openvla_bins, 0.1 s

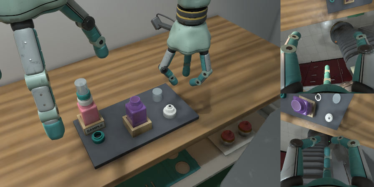R 109 -38 602, 5 74 67, 95 -24 20, 30, tips 0 -28 145, 18 10 144, -18 10 144. L -110 -19 307, 5 74 67, 67 -52 52, 142, tips 0 82 147, 71 -41 147, -71 -41 147. Base. Camera 562, -5 -74 -67

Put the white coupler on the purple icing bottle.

127 131 133 126 106 108 84 128 128 128 128 128 128 128 128 128 128 128 128 128 128 128 255 128 128 128 128 128 128 128 128 128 128 128 128
